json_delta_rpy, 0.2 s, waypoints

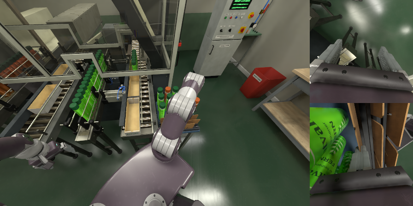R 171 -545 99, 4 5 -100, -77 63 0, 2. L 411 213 309, 0 0 -100, 0 100 0, 94. Base. Head -45 52. Camera -5 -55 907, 44 -43 -79, -71 -71 0

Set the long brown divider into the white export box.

{"right": {"position": {"x": -0.2, "y": -0.1, "z": 21.8}, "rotation": {"roll": 0.1, "pitch": 0.1, "yaw": -0.1}, "grip": 0.00}, "left": {"position": {"x": 0.0, "y": 0.1, "z": 0.0}, "rotation": {"roll": -0.1, "pitch": -0.1, "yaw": 0.0}}, "base": {"forward": 0.1, "left": 0.0, "turn_left": 0.0}}
